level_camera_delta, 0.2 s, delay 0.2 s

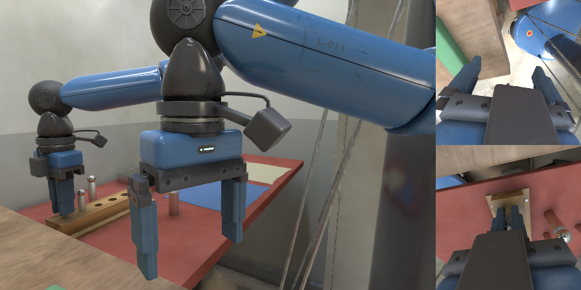R -325 221 498, 0 100 0, -87 0 49, 13. L -24 150 248, 0 100 0, 81 0 59, 94. Base. Camera 1082, 0 17 99, 100 -1 0

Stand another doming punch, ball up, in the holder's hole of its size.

R500500500500500500516 L500500500 B500500500
